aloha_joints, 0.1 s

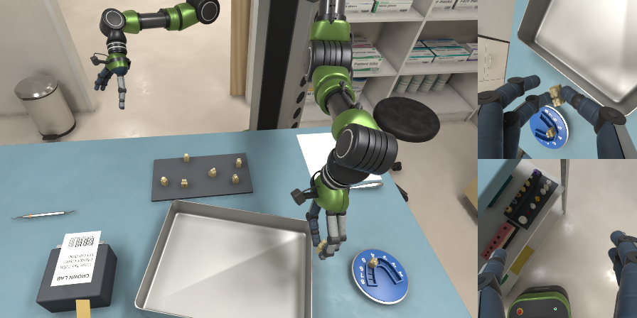R joints 12 2 97 46 -82 69, 582 -230 40, 49 0 -87, -2 -100 -1, 126, tips 0 -75 146, 12 74 147, -12 74 147. L joints 41 34 70 14 -111 19, 585 618 121, 41 32 -86, -41 -78 -48, 16, tips 0 12 145, 12 -30 146, -12 -12 147. Torso joints 711. Base. Camera 923 680 703, -50 -44 -75, -69 73 3
[0.713, 0.593, 1.221, 0.245, -1.936, 0.326, 0.12, 0.000, 0.012, 0.145, 0.012, -0.030, 0.146, -0.012, -0.012, 0.147, 0.207, 0.041, 1.685, 0.802, -1.427, 1.202, 1.00, 0.000, -0.075, 0.146, 0.012, 0.074, 0.147, -0.012, 0.074, 0.147, 0.711, 0.000, 0.000, 0.000]

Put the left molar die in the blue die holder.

[0.785, 0.634, 1.143, 0.323, -1.905, 0.451, 0.01, 0.000, 0.008, 0.144, 0.012, -0.030, 0.146, -0.012, -0.004, 0.145, 0.207, 0.041, 1.685, 0.802, -1.427, 1.202, 1.00, 0.000, -0.075, 0.146, 0.012, 0.074, 0.147, -0.012, 0.074, 0.147, 0.711, 0.000, 0.000, 0.000]
